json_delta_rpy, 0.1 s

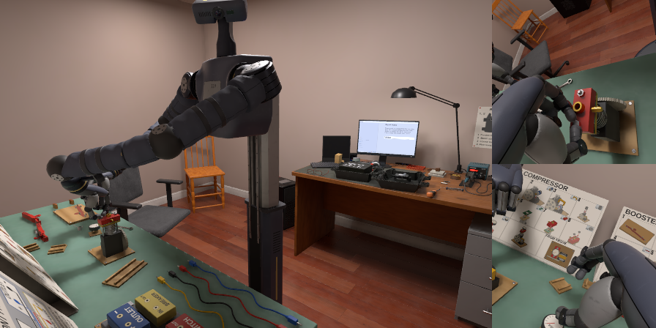R 498 -281 982, 29 51 -81, 83 29 48, 46, tips 15 16 124, 24 77 126, 7 77 126, -10 40 66, -21 39 60. L 515 -55 989, 0 0 -100, 74 68 0, 1, tips 19 -34 106, 19 -55 107, 7 -44 64, -10 -42 57, -22 -42 51. Base. Camera 638 977 1383, -54 -81 -23, -83 56 -2

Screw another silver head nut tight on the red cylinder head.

{"left": {"position": {"x": -0.2, "y": 0.3, "z": 1.4}, "rotation": {"roll": -0.1, "pitch": 0.0, "yaw": 0.4}, "grip": 0.05, "thumb": {"thumb_x": -0.2, "thumb_y": 1.6, "thumb_z": 0.4}, "index": {"index_x": -0.5, "index_y": -1.6, "index_z": 0.3}}}
